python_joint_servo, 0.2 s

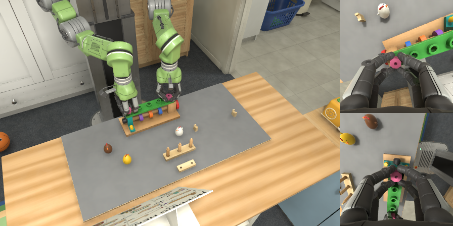R joints -17 -23 69 62 52 -138 -118, 450 -88 112, 0 0 -100, -99 -13 0, 1, tips 19 -8 147, 18 9 147, -18 10 147, -18 -10 146. L joints -17 -29 82 49 46 -129 131, 447 86 111, 0 0 -100, -38 -93 0, 4, tips 19 9 147, 18 -12 148, -18 -9 147, -18 7 147. Torso joints 763. Base. Camera 1131 -249 869, -59 30 -75, 43 90 2
right.servo_j([-0.291, -0.396, 1.205, 1.077, 0.910, -2.405, -2.064])
right.gripper.move(0.001)
right.move_thumb(0.019, -0.008, 0.147)
right.move_index(0.018, 0.009, 0.147)
right.move_middle(-0.018, 0.010, 0.147)
right.move_ring(-0.018, -0.010, 0.146)
left.servo_j([-0.296, -0.502, 1.438, 0.859, 0.811, -2.250, 2.291])
left.gripper.move(0.004)
left.move_thumb(0.019, 0.009, 0.147)
left.move_index(0.018, -0.012, 0.148)
left.move_middle(-0.018, -0.009, 0.147)
left.move_ring(-0.018, 0.007, 0.147)
torso.move(0.763)
base.move(0.000, 0.000, 0.000)

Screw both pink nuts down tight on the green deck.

right.servo_j([-0.291, -0.431, 1.291, 0.993, 0.871, -2.350, -1.632])
right.gripper.move(0.000)
right.move_thumb(0.019, -0.006, 0.146)
right.move_index(0.018, 0.006, 0.146)
right.move_middle(-0.018, 0.007, 0.146)
right.move_ring(-0.018, -0.008, 0.145)
left.servo_j([-0.296, -0.475, 1.381, 0.913, 0.839, -2.294, 1.849])
left.gripper.move(0.006)
left.move_thumb(0.019, 0.010, 0.147)
left.move_index(0.018, -0.012, 0.147)
left.move_middle(-0.018, -0.004, 0.147)
left.move_ring(-0.018, 0.006, 0.147)
